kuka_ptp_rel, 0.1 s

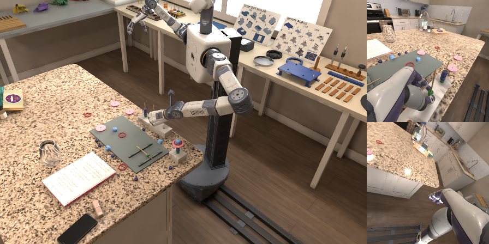R joints -32 64 75 119 84 -98 3, 338 -525 261, 0 0 -100, 100 0 0, 96, tips 15 -12 123, 21 106 124, 4 106 125, -13 107 122, -28 104 102. L joints 91 87 -120 127 -100 15 -134, 422 231 68, -6 -65 -76, -100 8 1, 4, tips 15 -33 125, 16 -59 126, 7 -44 66, -10 -42 59, -21 -40 54. Torso joints 759. Base. Camera 717 1505 1072, -27 -74 -62, -95 32 3

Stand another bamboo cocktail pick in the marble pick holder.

L: PTP_REL {A1 -0.55, A2 -0.39, A3 -0.24, A4 -0.39, A5 -0.66, A6 -0.72, A7 0.35}
L: GRIP(0.0)
